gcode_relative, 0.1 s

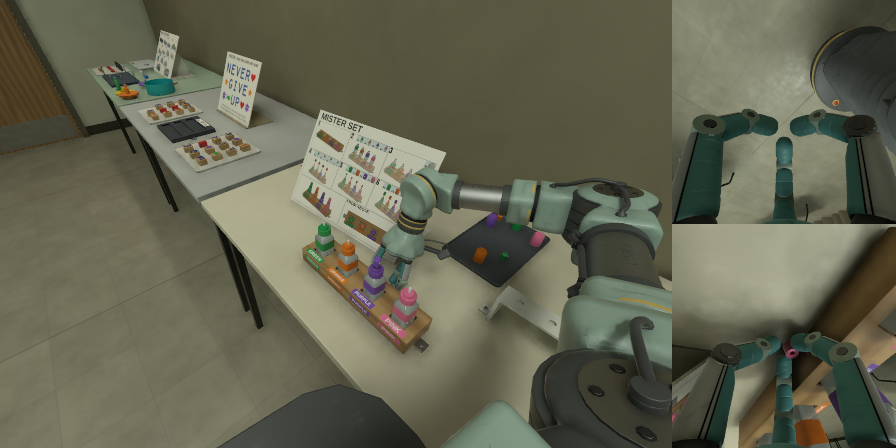R 418 -391 18, -5 26 -96, -16 95 27, 16, tips 0 -13 147, 15 9 147, -15 9 147. L 398 287 206, 0 0 -100, -19 -98 0, 15, tips 0 16 132, 14 -8 132, -14 -8 132. Base. Camera 97 -45 572, 66 -40 -64, -52 -86 0

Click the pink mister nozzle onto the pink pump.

T1 G91 G1 X0.0 Y0.0 Z0.0 A0.0 B0.0 C0.0 S11.8
T1 M100 (thumb) 0.0 2.5 0.0
T2 G91 G1 X0.0 Y0.0 Z0.0 A0.0 B0.0 C0.0 S15.7
